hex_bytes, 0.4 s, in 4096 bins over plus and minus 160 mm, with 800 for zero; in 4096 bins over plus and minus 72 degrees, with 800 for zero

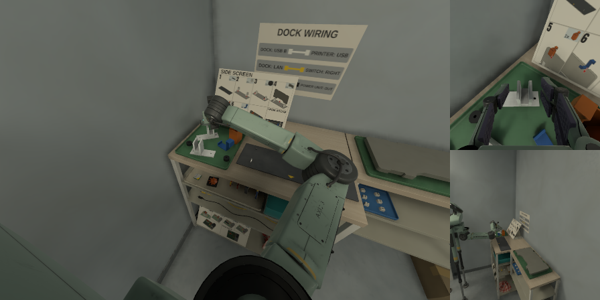R -71 393 629, -19 65 74, 97 0 25, 60. Base. Head 23 42. Camera 1345, 0 68 74, 100 0 0

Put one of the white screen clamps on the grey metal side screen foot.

7308019C780A8007F680F800800800800800
